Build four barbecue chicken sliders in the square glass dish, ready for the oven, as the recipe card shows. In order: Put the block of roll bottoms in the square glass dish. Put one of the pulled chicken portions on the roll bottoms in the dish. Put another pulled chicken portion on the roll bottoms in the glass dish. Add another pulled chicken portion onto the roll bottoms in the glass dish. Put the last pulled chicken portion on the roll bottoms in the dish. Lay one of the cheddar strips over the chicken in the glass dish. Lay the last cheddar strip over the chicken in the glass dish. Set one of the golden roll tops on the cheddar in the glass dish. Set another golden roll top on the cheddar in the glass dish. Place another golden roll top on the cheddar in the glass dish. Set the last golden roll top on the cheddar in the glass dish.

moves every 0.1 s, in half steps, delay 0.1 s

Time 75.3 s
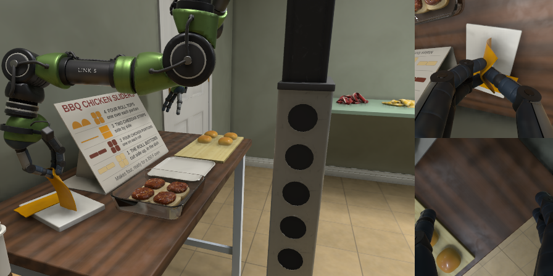C516 R457570606472593477448506585126t500425646i512574647m488574647e502476569 L409568414519593531449536422000t500508647i512495648m488495648e494507405

L599414542502494498500
L623444545502490498500
L634468551500490498500
L640484554500488498500
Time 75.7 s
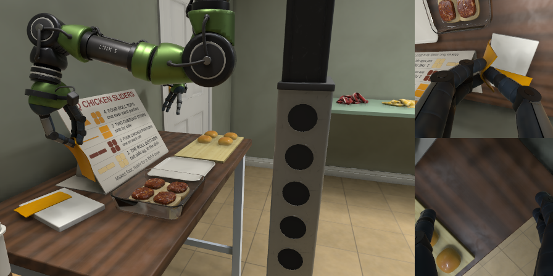C516 R457570606472593477448506585126t500425646i512574647m488574647e502476569 L423552421518593532451536421000t500508647i512495648m488495648e506507403

L639496560502488498500
L637504563502488498500
L634512565502488498500
L632516567502488498500
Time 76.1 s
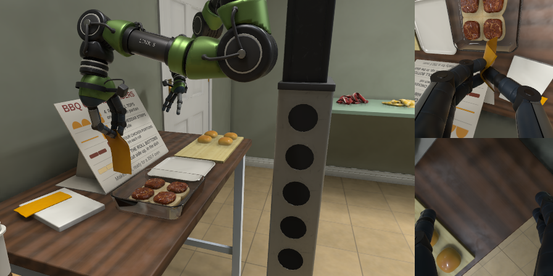C516 R457570606472593477448506585126t500425646i512574647m488574647e502476569 L445551431516593533457536417000t500508647i512495648m488495648e523504395

L632520567502488498500
L626524566502488498500
L618524563502488498500
L598522552
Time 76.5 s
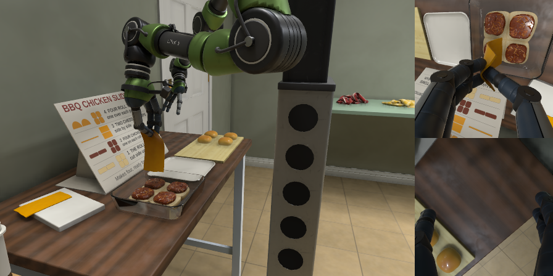C516 R457570606472593477448506585126t500425646i512574647m488574647e501476569 L465553442514593534462536415000t500508647i512495648m488495648e526499378

L575518541500494498500
L549512525500496498500
L526508514
hold
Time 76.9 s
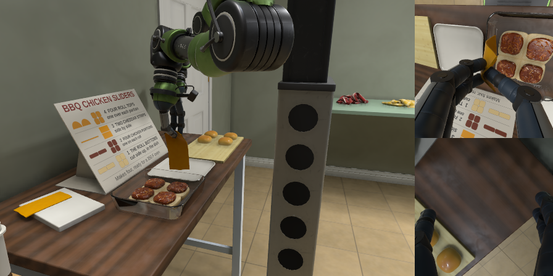C516 R457570606472593477448506585126t500425646i512574647m488574647e501475569 L479556450513593534466537413000t500508647i512495648m488495648e517499369

hold
hold
hold
hold
